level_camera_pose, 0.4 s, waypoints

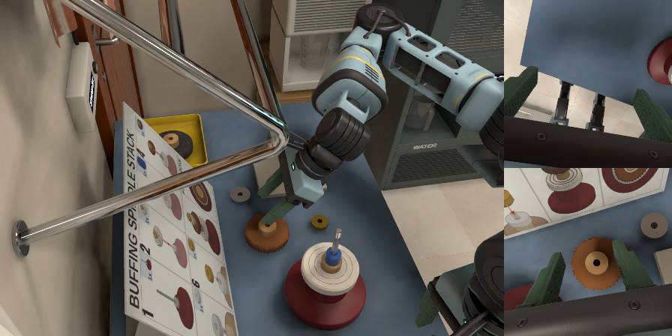R 42 722 599, -57 82 -5, -11 -1 99, 56. L 240 552 226, 0 100 0, -34 0 94, 110. Base. Camera 828, 1 72 69, 100 -2 0
R510681400443582495489499599056 L560638307500600500466500594110 B500500500

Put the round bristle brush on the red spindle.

R511698401443582493485499599056 L560638306
